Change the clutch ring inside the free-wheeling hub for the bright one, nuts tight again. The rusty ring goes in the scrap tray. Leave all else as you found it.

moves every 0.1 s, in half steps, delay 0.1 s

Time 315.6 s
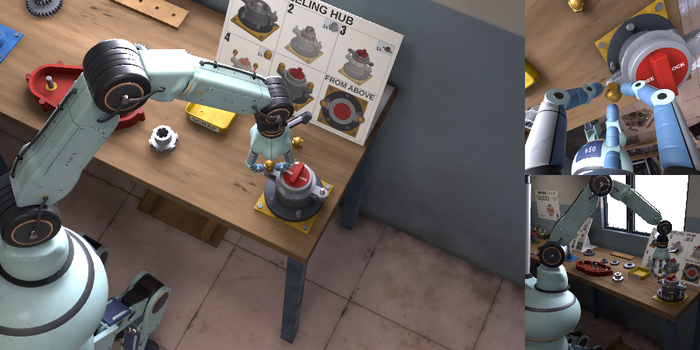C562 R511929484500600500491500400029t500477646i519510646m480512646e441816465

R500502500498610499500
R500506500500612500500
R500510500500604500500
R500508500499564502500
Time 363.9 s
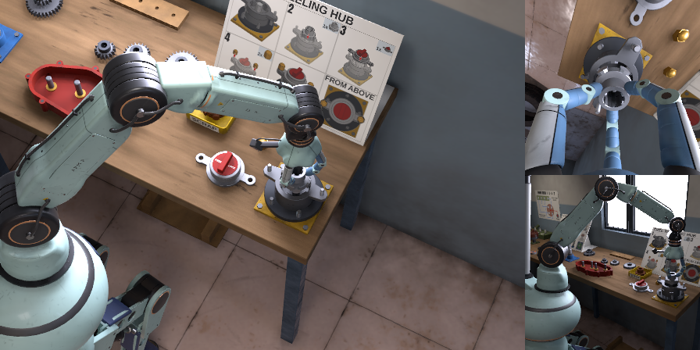C562 R525924475500600500550500586035t500476646i523513646m477513646e448821462

R502532501
R500528500t500524488i467482478m532484480
R500524500
R502514501
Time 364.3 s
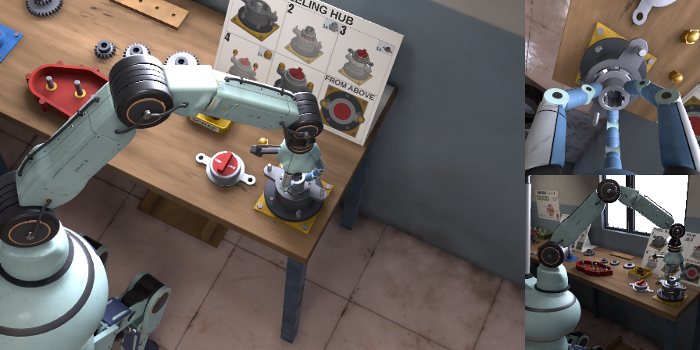C562 R525931475500600500550500586035t500476646i523513646m478513646e451824462

R502508501
R502504501
hold
hold
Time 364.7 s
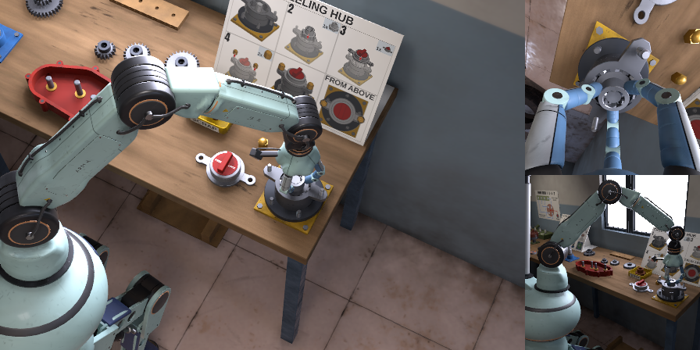C562 R525933475500600500550500586035t500476646i524513646m478513646e452825462

R500504500t500513495i481491492m517491492
Rt500501500i499500500m501500500
R502500501t500498500i502501500m498501500
R502494501t500496500i503502500m497502500
R500480500t500489500i508505500m491505500
R495464503500500497500t500475499i520513499m480511500
R468460515506500481500t500467500i527516500m473515500
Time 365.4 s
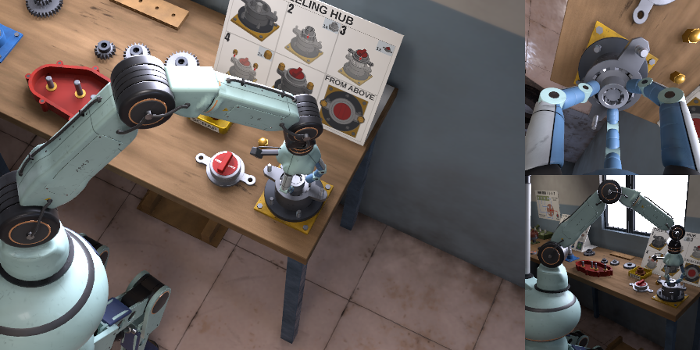C562 R525931475500600500550500586045t500470646i528515647m474516646e451824462

R435466528512498465500t500467500i529517500m470517500
R403486540515496465500
R387510550512492474500
R387532553508490488500
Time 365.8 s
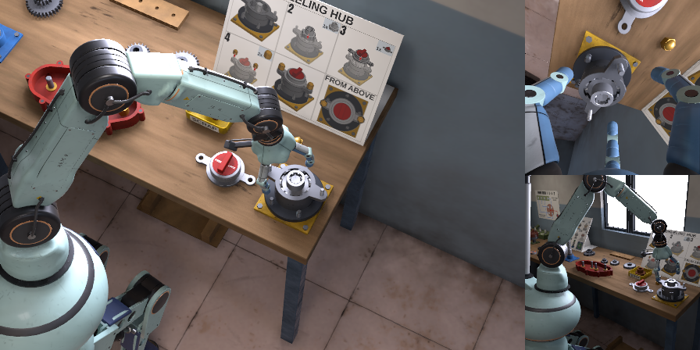C562 R513925481520598507548484586118t500432647i558533647m442533647e433810462

R390544553504490501500i501501500
R409550543498494514500
R437548533490498523500
R465544522484502534500
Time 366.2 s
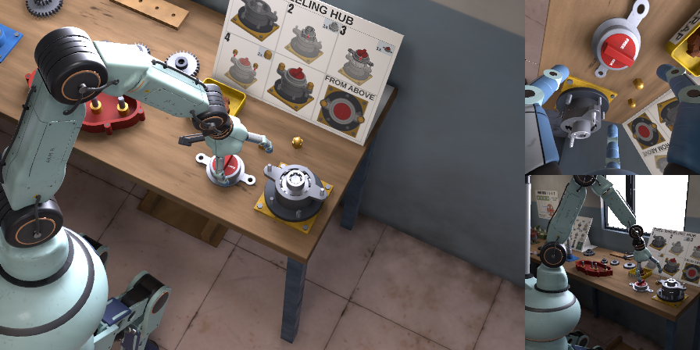C562 R491933491522597511542480589126t500429647i562535647m439535647e423806464

R486534509483504535500
R496518502487504524500
R500506500
hold
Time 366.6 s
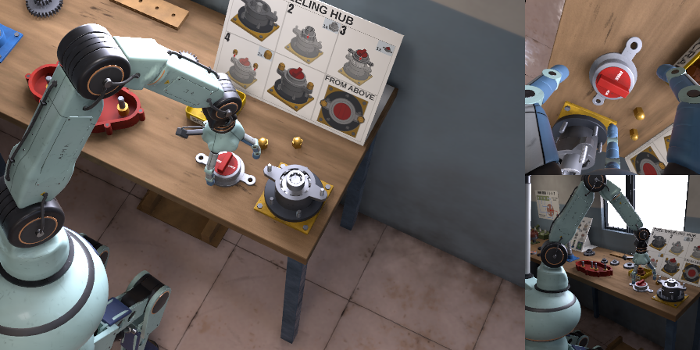C562 R485941494501600500546500589126t500429647i562536647m438535647e431812470

hold
R502514501t500513500i490495500m511494500
R502528504
R500538503i491495500m510494500
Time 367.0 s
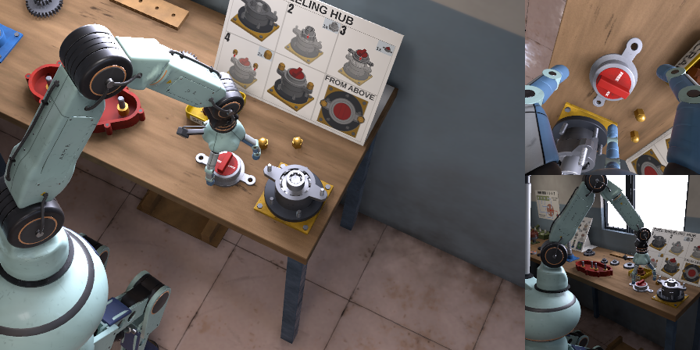C562 R485942494500600500546500589121t500432647i560535647m440534647e432813471

R502542501t500504500i491494500m510494500
R500536500t500502500i491494500m510494500
R500528500t500504500i490494500m510494500
R498518499t500506500i490494500m510494500
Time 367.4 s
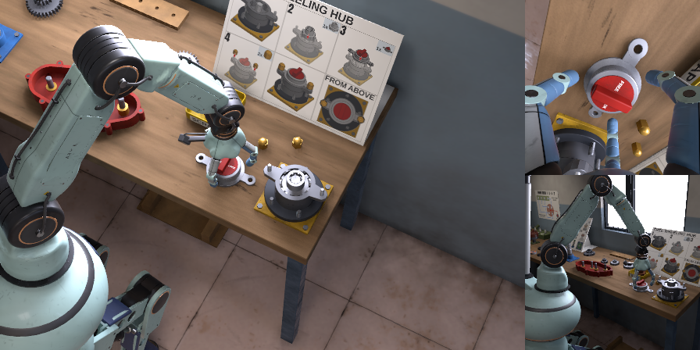C562 R485950495500600499546500589094t500443647i548527647m454526647e437817473

R500508500t500508500i490494500m509495500
Rt500509500i495497500m504498500
Rt500511500i499500500m501500500
Rt500500499i498499500m502499500
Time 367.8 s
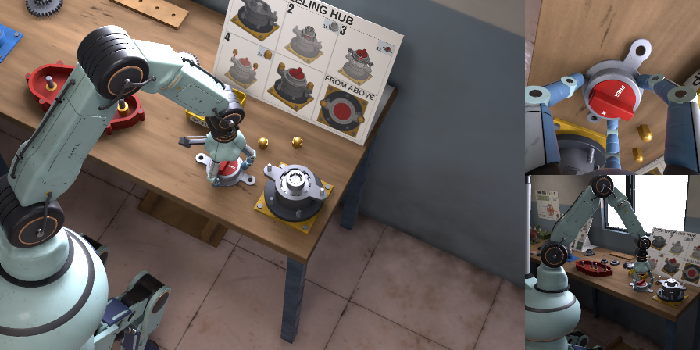C562 R485952495500600500546500589074t500451647i538522647m463521647e438819474

Rt500504499i489494498m511494498
R500496500t500514497i476486492m524486492
R500488500t500526494i465480485m534480485
R500470500t500527493i466481485m533482485
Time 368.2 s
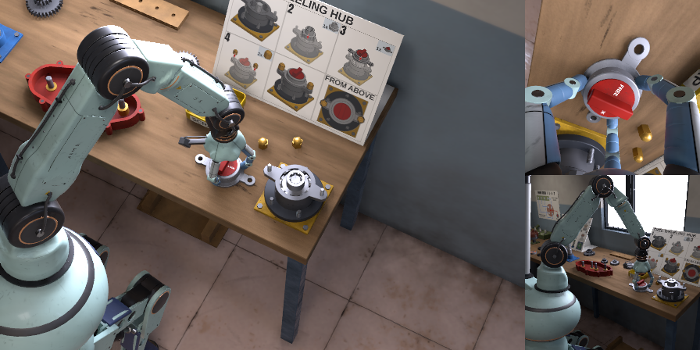C562 R485952495500600500546500589068t500454646i536520647m466519646e438819474

R500450500
R500426500
R501408498501500498500i468480485
R514398491508500488500
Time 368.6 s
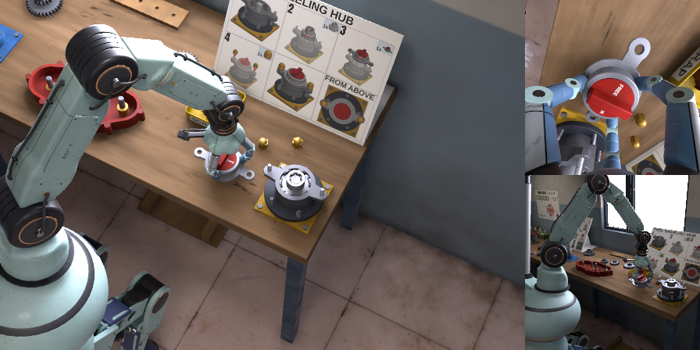C562 R485942495500600500546500589066t500455646i535521646m466519646e433813471

R529402482514500475500
R553416472514500469500
R575436462512502471500
R591456457507504480500
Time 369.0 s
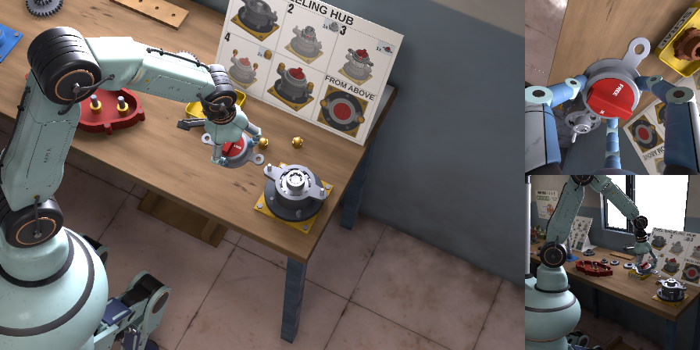C562 R492922491516598508545486588066t500455646i535520646m467519646e420804462

R599466454501504490500
R600480455493504505500
R599496457489504519500
R583516466485500532500i468479486m531482486
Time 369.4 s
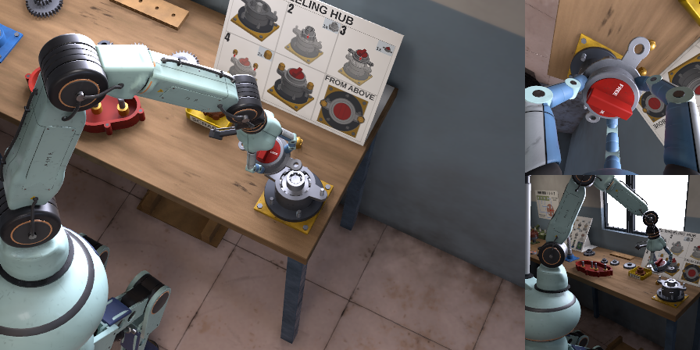C562 R513914482523597509546481587066t500455646i535520646m467519646e427806460

R561532476487498536500
R532536488492498525500
R510530495
R497514500
